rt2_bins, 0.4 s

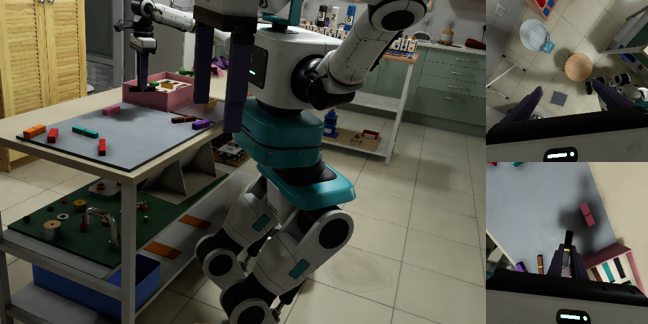R 332 -463 123, 0 1 -100, 13 -99 -1, 16. L 405 472 324, 0 0 -100, 0 -100 0, 128. Base. Camera 629 1069 508, -39 -84 -38, -92 38 10

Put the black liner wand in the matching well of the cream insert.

0 114 55 132 127 128 186 230 128 128 128 128 128 128 0 128 128 128
